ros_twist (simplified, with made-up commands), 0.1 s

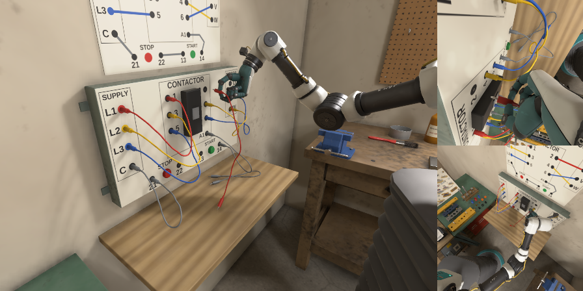R 610 -379 381, 76 60 -24, -14 -22 -97, 1, tips 18 35 106, 20 57 108, 6 45 63, -10 43 56, -22 42 50. Base. Camera 404 425 549, 23 -88 -41, -97 -24 -2

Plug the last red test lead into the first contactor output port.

twist: {linear: {x: 0.006, y: 0.003, z: -0.002}, angular: {x: 0.00, y: 0.00, z: 0.00}}
gripper: {position: 0.000}
thumb: {thumb_x: 0.000, thumb_y: 0.019, thumb_z: -0.008}
index: {index_x: -0.002, index_y: -0.018, index_z: -0.008}
middle: {middle_x: 0.000, middle_y: 0.000, middle_z: 0.000}
ring: {ring_x: 0.000, ring_y: 0.000, ring_z: 0.000}
little: {little_x: 0.000, little_y: 0.000, little_z: 0.000}
cmd_vel: {linear: {x: 0.000, y: 0.000}, angular: {z: 0.00}}
